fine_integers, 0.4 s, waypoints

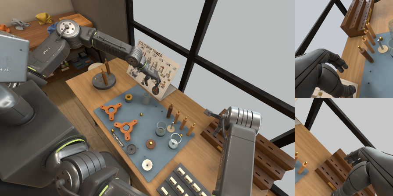R 519 -443 334, 0 0 -100, 100 0 0, 81, tips 13 -10 103, 18 89 104, 3 90 105, -11 90 102, -24 88 86. L 567 -51 254, -1 2 -100, -63 78 2, 38, tips 13 -14 105, 20 -65 106, 5 -65 106, -9 -34 55, -18 -33 50. Base. Camera 126 -377 820, 48 39 -78, 65 -76 3
51901,-44305,33450,-22214,-22195,37,8060,1256,-1037,10329,1775,8900,10427,331,8962,10528,-1055,8990,10218,-2366,8784,8576,56746,-5088,25356,10500,-29591,-264,3812,1278,-1394,10473,1972,-6465,10603,528,-6467,10559,-859,-3418,5511,-1799,-3267,4999,0,0,0

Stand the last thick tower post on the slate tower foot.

51901,-44312,33449,-22204,-22193,25,8060,1252,-1034,10330,1776,8898,10428,330,8961,10529,-1056,8989,10218,-2367,8783,8577,59040,-18649,20147,13677,-28306,-29,3802,1265,-1403,10473,1970,-6462,10604,530,-6469,10560,-864,-3415,5487,-1736,-3265,4936,12,6,0
